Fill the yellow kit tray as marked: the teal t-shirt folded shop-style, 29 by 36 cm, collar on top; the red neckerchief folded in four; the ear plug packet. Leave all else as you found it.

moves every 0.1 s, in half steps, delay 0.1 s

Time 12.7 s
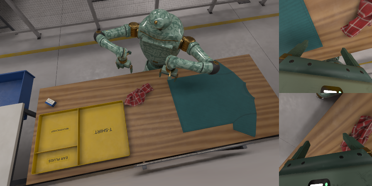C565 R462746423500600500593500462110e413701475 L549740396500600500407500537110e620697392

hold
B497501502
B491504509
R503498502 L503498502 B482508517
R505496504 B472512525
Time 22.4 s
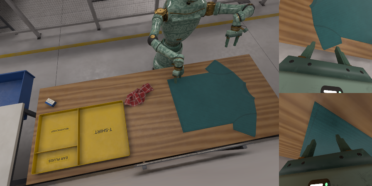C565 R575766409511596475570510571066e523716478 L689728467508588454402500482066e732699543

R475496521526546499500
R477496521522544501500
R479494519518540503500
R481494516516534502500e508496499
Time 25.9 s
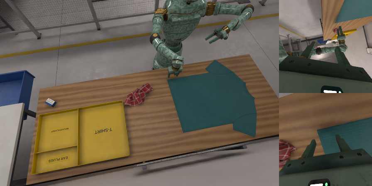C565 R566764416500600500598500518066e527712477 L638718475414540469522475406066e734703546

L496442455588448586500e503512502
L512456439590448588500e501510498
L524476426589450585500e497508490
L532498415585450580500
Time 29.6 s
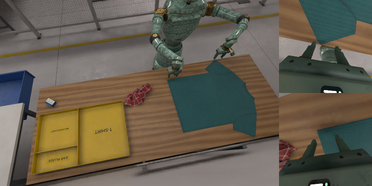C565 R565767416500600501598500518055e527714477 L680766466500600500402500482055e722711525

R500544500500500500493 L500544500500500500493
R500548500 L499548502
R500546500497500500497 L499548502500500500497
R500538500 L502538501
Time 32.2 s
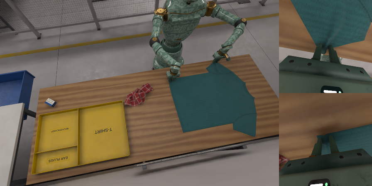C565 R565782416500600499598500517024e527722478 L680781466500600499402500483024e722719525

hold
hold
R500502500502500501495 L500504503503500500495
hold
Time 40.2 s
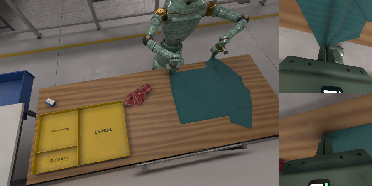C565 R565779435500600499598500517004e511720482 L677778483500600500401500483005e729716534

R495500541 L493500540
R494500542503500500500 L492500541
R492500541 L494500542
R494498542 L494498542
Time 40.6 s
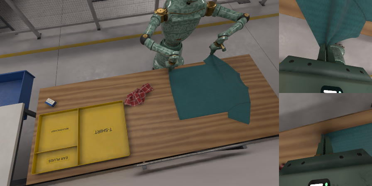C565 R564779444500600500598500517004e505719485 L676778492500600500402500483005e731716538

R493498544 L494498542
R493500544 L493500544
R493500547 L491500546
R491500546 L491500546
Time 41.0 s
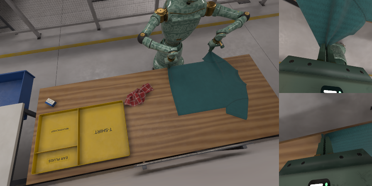C565 R562779453500600500598500517004e499719488 L674778502500600500402500483005e733716543

R493500537 L493498537
R496500526 L496498526
hold
R499498504 L499500504
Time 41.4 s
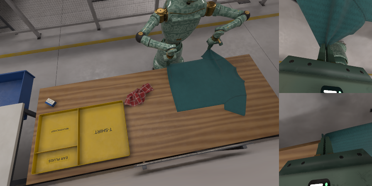C565 R561779459500600500598500517004e496719490 L673778507500600500402500483005e734716546

hold
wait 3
R500494500 L501484498
R500488497 L501468496
R501482496 L501454491
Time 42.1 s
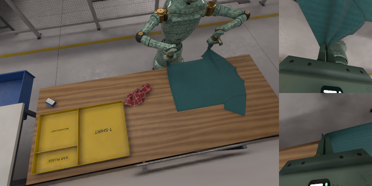C565 R561778459500600500598500517004e496718490 L673776507500600500402500483005e734714546

R501478496 L502446487
R499478494 L503444482
R499478492 L503446480
R501480491 L506448475
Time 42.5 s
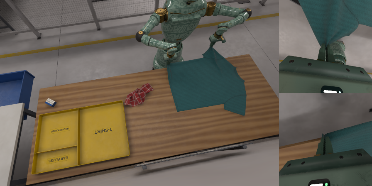C565 R561774457500600500598500517004e497715490 L674764504499600500402499483005e734708544

R501480488 L507450470
R501480486 L505452466
R502482484 L505454462
R502484484 L507458460
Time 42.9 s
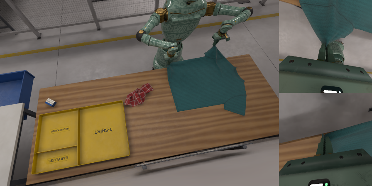C565 R562769454500600500598500517004e498713489 L675754496499600500402499483005e731703541

R502484484 L508460459
R501486481 L507464456
R503486480 L507466453498500499500
R503488480 L508468451
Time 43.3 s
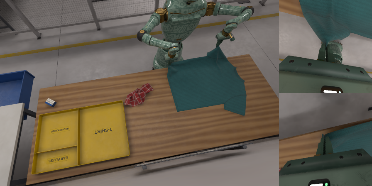C565 R562766450500600500598500517004e501712487 L677745487499600501402500482005e728699536

R503488480 L509472450
R503490480 L509478447
R504492478 L510482445
R504494478 L510484445
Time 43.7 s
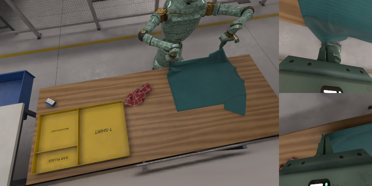C565 R563764445500600500598500517004e504711486 L679740475500600501402500482005e723696529

R504494478 L508486444
R505494476 L508488444
R504496478 L510492445
R503496482 L507496456
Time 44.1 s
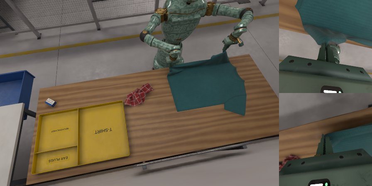C565 R564763440500600501598500517004e507711484 L681737462500600501402500482005e717695522

R503498490 L504498471
R501498496 L502498487
hold
hold
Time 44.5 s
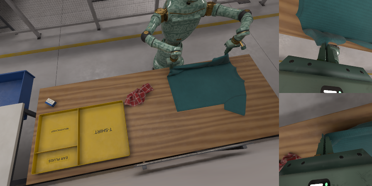C565 R564763438500600500598500517004e508711483 L682737457500600500402500482005e715696520

hold
hold
R499498504 L500498503 B501500500
R498498506 L500498507 B502500500
R497500508 L499498509 B504500500
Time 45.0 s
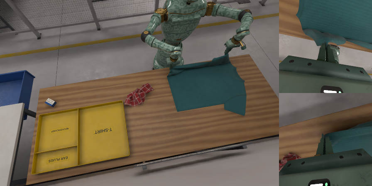C565 R564763438500600500598500517004e508711483 L682737457500600500402500482005e715696520

R497500510 L497500510 B505500500
R499500512 L499500512 B506500500
R498498516 L499498514 B507500500
R497498518 L497498518 B508500500
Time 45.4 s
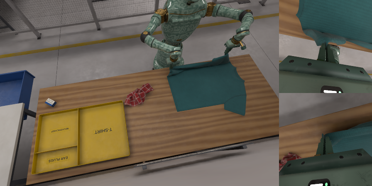C565 R564763438500600500598500518004e506711481 L682737457500600500402500482005e717695519

R496498519 L496498519 B509500500
R496498522 L495498521 B510500501
R496498522 L496498522 B511500501
R495500524 L497498525 B512499500
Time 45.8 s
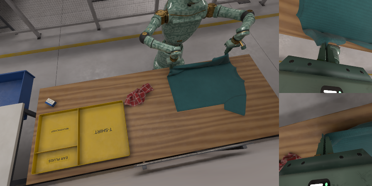C565 R564763438500600500598500518004e505710479 L682737457500600500402500482005e720695517

R496500526 L496500526 B513499500
R494500528 L494500528 B513500500
R496500529 L496498529 B514500500
R495498531 L498498530 B515500500
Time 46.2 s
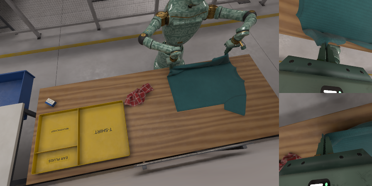C565 R564763438500600500598500518004e502710475 L682737457500600500402500482005e724695515

R492500531 L493500530 B515500501
R494500532 L495500531 B516500500
R495498534 L495498534 B516500500
R494498532 L495498531 B516500500
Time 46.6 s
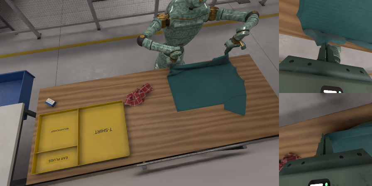C565 R564763438500600500598500518004e499710470 L682737457500600500402500482005e727694512

R495500534 L494498532 B517499501
R495500534 L495498534 B517499501
R494500532502500501500 L495500534 B517500500
R492498534 L495500534e511506513 B516500500
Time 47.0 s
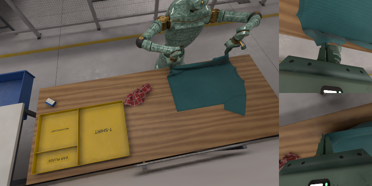C565 R564763437500600500598500518004e497709465 L682737457500600500402500482005e731694509

R494498535 L495498534 B516500500
R494500535 L494498532 B516500500
R494500532 L495498531 B516500500
R495500531 L495500531 B516500501
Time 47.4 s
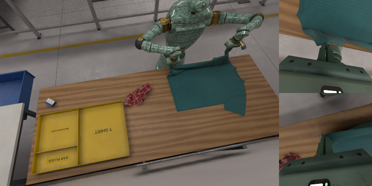C565 R564763438500600500598500518004e496709461 L682737456500600500402500482005e734694505

R493498530 L495500531 B515500501
R494498528 L496500529 B514499500
R494498528 L494498528501502498500 B514499500
R494500528 L496498526 B514500500
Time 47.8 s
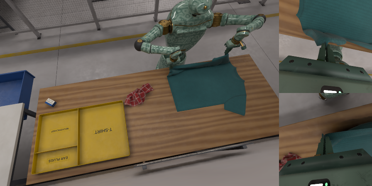C565 R564763438500600500598500518004e494708457 L682737456500600500402500482005e736694502

R497500525 L497500525 B513500500
R498498523 L498500523 B511500500
R493500522500502500500 L496498522 B510500501
R495500521 L495498521 B510500500
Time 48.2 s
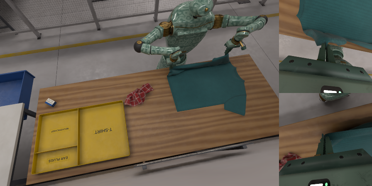C565 R564763437500600500598500517004e493708453 L682737456500600500402500483005e739694500

R497498518 L497500518 B509500500
R498500513 L498500513 B507500500
R498500513 L498498513 B506500500
R498498513 L498498513 B505500500
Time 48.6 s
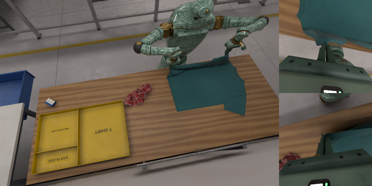C565 R564763437500600500599500517004e493708451 L682737456500600500402500483005e740694498

R499498509 L499500509 B504500500
R500498507 L500498507 B503500500
L499498504 B502500500
hold
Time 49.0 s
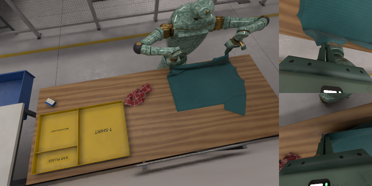C565 R564763437500600500599500517004e493708450 L682737456500600500402500483005e740694497

R499500502
hold
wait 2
R501500496504500501500 L502500487502500501500
R503500490507500500500 L506500472504500501500
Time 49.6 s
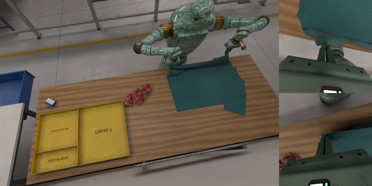C565 R564763437500600501599500517004e493708449 L682737456500600500402500483005e740694497

R503500482509500501500 L508504459507500500500
R504500478510500503500 L510506453509500501500
R505502479513500502500 L511506448510500503500
R505504479513498502500 L509508450509500501500
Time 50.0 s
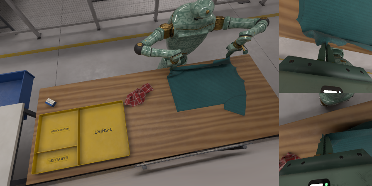C565 R565763433499600509599500517004e496708446 L684738446499600507402500482005e737694490

R504504478513498502500 L508512451509500501500
R504504481513500502500 L510512453510500503500
R504504481515500503500 L510514453510500503500
R504506481518500503500 L508520451510500503500
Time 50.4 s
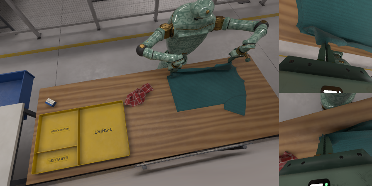C565 R566765429497598520598500518004e501708442 L686741435497599516402500482005e733695482

R504508481518500503500 L507524453512500501500
R504508481516500505500 L507526456512500501500
R505508484516500505500 L508528459510500503500
R505510484518500503500 L509530460510500503500
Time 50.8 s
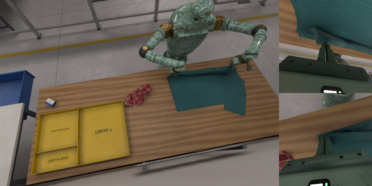C565 R567767424494594533598500518004e507709438 L688746425495597525402500482005e727698473

R503512485516500502500 L508532461512500501500
R503512485516500502500 L505534462512500501500
R503512485515500503500 L507538463510500503500
R503514485515500503500 L508542466510500503500
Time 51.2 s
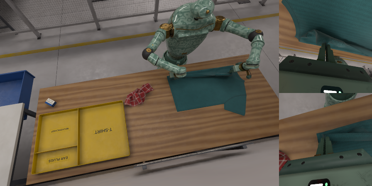C565 R568769421492589545598499518004e513710434 L690754416494594535402500482005e719702464

R503514490515500503500 L506544472512500501500
R501516491515500503500 L502544477509500501500
R502516494510500503500 L503546480506500502500
R502516494507500500500 L505548484504500501500
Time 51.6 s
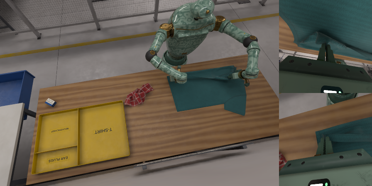C565 R568773418490583556598500518004e519712431 L691764410492590542402499482005e710709457

R502518494504500501500e511536495 L504550488503500500500
R499520494504502501500e506554499 L503550490503500500500
R498518496e503540500 L500542493503500500500
R498512499502500501500e503520500 L500528497
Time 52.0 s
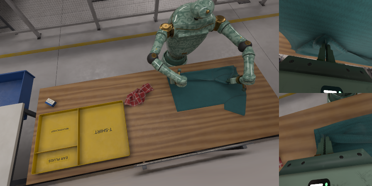C565 R568777416490580559599500517004e520720431 L692775407491589546402500482005e704717453

L500514500500500500500
R500502503
hold
R499500502
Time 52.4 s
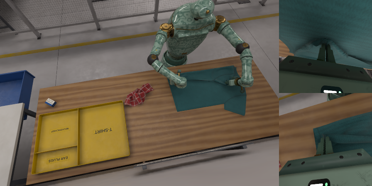C565 R568779416489580559598500517004e521721431 L692778407491588546402500482005e704718453

hold
hold
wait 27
R500494503500502500500 L500486507498498499500
R501490506499506502500e494482501 L498470513495494496500
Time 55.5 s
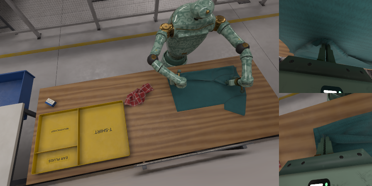C565 R568778417490580559599500517004e520721431 L692777407492589546402500482005e705717454

R501486508494510501500e488478503 L497458520492490497500
R500484510493510500500 L497452525491488496500
R497486510493512500500 L494448528491488496500
R499486509492512501500 L493450530490488497500
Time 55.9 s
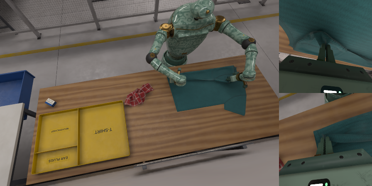C565 R568775418494583556600502509004e516717432 L691767412491592538404502474005e716709460

R497486510492512501500 L495452531490488497500
R499486512492512501500 L496454532492488497500
R496486512493512502500 L494454532492488497500
R496488512493512502500 L494456532491488496500e530480534
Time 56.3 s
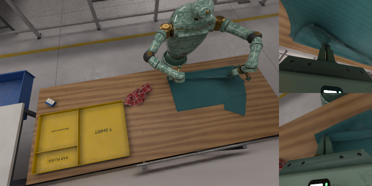C565 R568772420497586551600503500004e512715435 L690757419491595530406502465005e724702469

R498488513492512501500 L494458535491486496500
R498486513492512501500 L494460535491486496500
R497486515493514502500 L495460538491486496500
R495488516495518504500 L492460541490484493500
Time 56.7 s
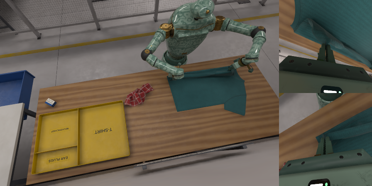C565 R567770423501589546599505490004e507713438 L688748426491597521411502455005e730698477

R494488518494518505500 L491458546490482493500
R496486519492518504500 L492458549489482495500
R497486520493518502500 L492460549489482495500
R495488521495518504500 L492462549490482493500
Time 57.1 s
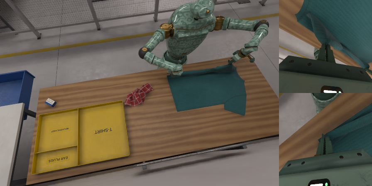C565 R567767427504591541597507476004e502711441 L686739436494599511418502443005e735692487

R495490521494516505500 L491468546490482493500
R495492521494516505500 L493474544490482493500
R495494521494518505500 L495480541490482493500
R495496521495520504500 L494488535490482493500
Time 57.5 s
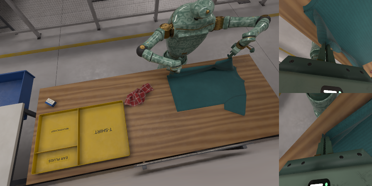C565 R565765431505593535593509463004e498709445 L685734446499600503427501432005e737688495

R493500522498522503500 L494496532495480496500
R495504524501524506500 L495500531500478500500
R494506525502526507500 L496504529500478500500
R494508525501526506500 L496506529500480500500
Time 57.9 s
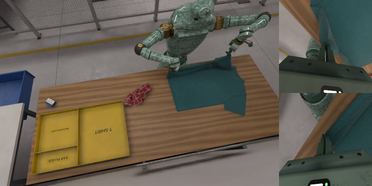C565 R564766436508594534584512447004e494709448 L684734452500600500439500421005e738687499

R494510525502526504500 L494506528500480500500
R495512524502526504500 L495508524500478500500
R495512516501526506500 L497510518500478500500
R496510512502524507500 L499510512502480501500
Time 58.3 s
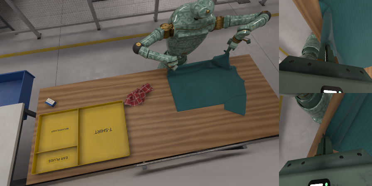C565 R563769441511594532571515432004e491710452 L682736457500600499452499412005e739687502

R496508505504524505500 L501512506505480504500
R497508500505526504500 L500516500506480505500
R500508497505526504500 L500520493508480506500
R499506494503526502500 L501524488508480506500
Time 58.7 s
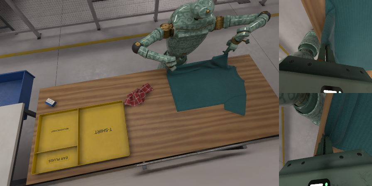C565 R563771442514593533556520420003e490711453 L682739457496600504466502406005e740688502

R499504494503526502500 L505526484508480506500
R499504494505526504500 L504528481508482506500
R500504493505522504500 L504530478508484506500
R501504491503516502500 L504530478508488506500
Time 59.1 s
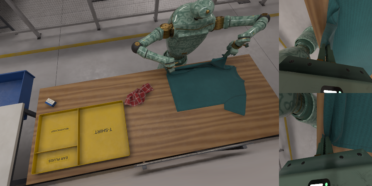C565 R563772440518593533540524412003e489711454 L683746453491599510480508402005e740691499

R501504488503508500500 L506530472507494508500
R502502487504502498500 L506532465509498509500
R503502482504500498500 L507534460509500509500
R503502480504500498500 L508536459507500510500
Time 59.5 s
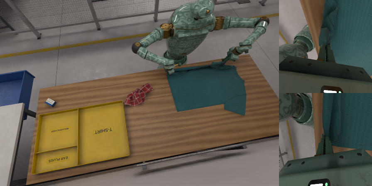C565 R563773437520591535537526411003e490712453 L685753446485597516482513403005e739695493

R504502481504500498500 L508536459506500509500
R504504481504500498500 L508536459507500508500
R503504480502502497500 L507536460507500508500
R504504481502502497500 L505538462507500508500
